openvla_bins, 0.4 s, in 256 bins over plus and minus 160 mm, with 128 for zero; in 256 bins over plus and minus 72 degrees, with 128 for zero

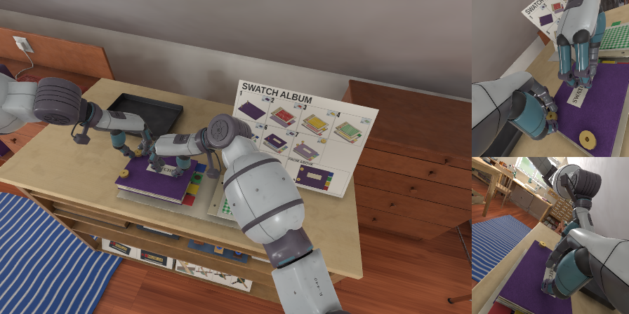R -202 35 695, -35 54 76, -91 -39 -14, 27, tips 21 34 154, 30 81 155, 6 82 154. L -311 -20 738, -8 64 76, -76 46 -46, 15, tips 21 -40 153, 34 -75 154, 9 -75 154. Base. Camera 672, 7 -63 -77

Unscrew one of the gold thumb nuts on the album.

128 128 128 128 128 128 65 128 128 128 128 128 128 128 128 128 128 127 127 134 83 74 0 129 128 128 128 128 128 128 128 128 128 128 128
